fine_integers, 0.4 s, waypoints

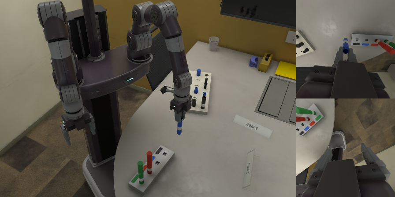R 342 -263 318, 0 0 -100, 0 -100 0, 94. L 416 182 237, -1 1 -100, 24 -97 -1, 18. Base. Camera 1148 -443 1184, -64 40 -65, 54 84 -1
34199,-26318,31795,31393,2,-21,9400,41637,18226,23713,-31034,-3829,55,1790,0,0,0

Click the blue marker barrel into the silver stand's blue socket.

34200,-26374,31778,31396,2,-20,9400,44374,4013,21931,-31319,-2385,-26,0,1,7,-1
